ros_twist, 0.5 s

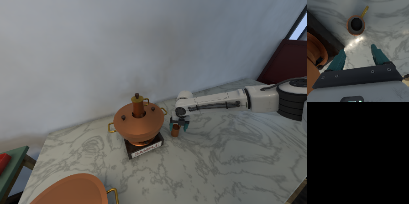R 863 -130 142, 0 2 -100, -41 -91 -1, 78. Base. Camera 524 164 663, 75 -29 -60, -35 -93 0

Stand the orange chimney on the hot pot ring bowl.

twist: {linear: {x: 0.016, y: -0.008, z: -0.044}, angular: {x: -0.02, y: 0.00, z: -0.04}}
gripper: {position: 0.078}
cmd_vel: {linear: {x: 0.000, y: 0.000}, angular: {z: 0.000}}
